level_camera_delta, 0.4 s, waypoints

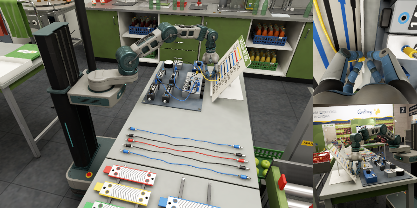R 357 696 1301, 12 99 -3, -54 9 84, 23, tips 0 -21 158, 21 0 158, 0 21 158, -22 0 158. Base. Camera 1584, 0 59 81, 100 1 0

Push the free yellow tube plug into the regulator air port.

R500501500500500500477t500517490i475500485m500476485r527500483 B500500500
